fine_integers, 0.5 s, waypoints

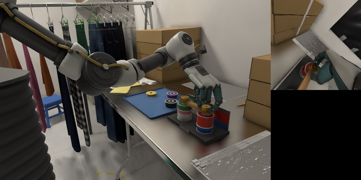R 418 -623 110, 0 0 -100, -44 -90 0, 32, tips 16 23 124, 24 70 125, 6 71 125, -10 40 66, -21 39 59. Base. Camera -191 -707 384, 81 47 -34, 48 -87 -6
41754,-62280,10970,-30608,7050,20,3234,1551,2336,12373,2352,7025,12507,583,7114,12472,-985,4011,6564,-2137,3916,5901,0,0,0

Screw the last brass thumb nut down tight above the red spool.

41618,-62402,11005,-30379,-7986,-56,3093,1454,2357,12396,2352,7011,12530,586,6981,12523,-980,4013,6578,-2096,3913,6023,-21,-4,-2
